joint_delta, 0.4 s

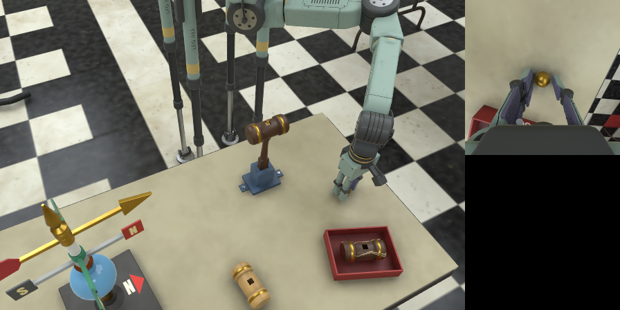R joints -52 99 102 99 82 77 -49, 746 35 764, 0 0 -100, -7 100 0, 37. Torso joints 618. Base. Camera 1127 -529 1657, -55 30 -78, 46 89 1

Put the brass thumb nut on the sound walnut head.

R500500500500500500500463 B500500500
